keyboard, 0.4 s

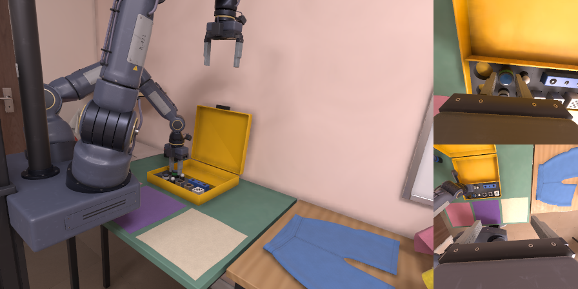R 12 -35 878, 0 100 0, 80 0 -60, 110. L -155 445 1096, 0 100 0, 80 0 -60, 41. Base. Camera 502, 2 27 96, 100 -8 0

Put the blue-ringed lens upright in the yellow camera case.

L> r19
